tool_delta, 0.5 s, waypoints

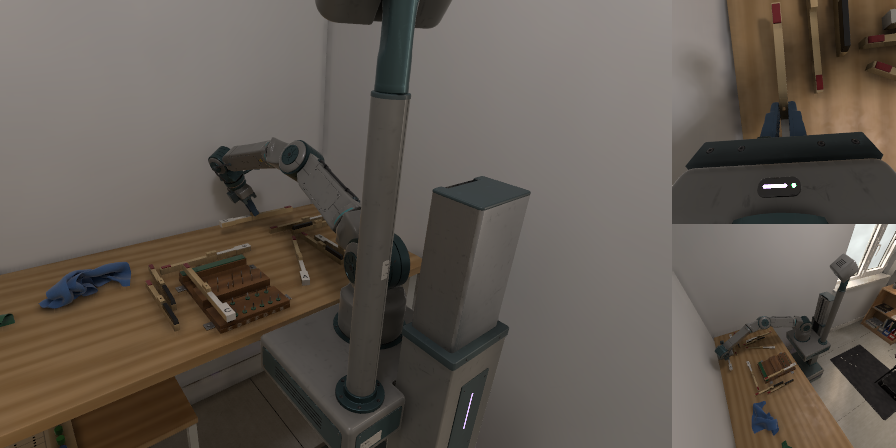R -258 582 1365, 37 89 28, 60 1 -80, 12. Base. Camera 649, 2 41 91, 100 -5 0

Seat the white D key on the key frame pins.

R482562427514500473488
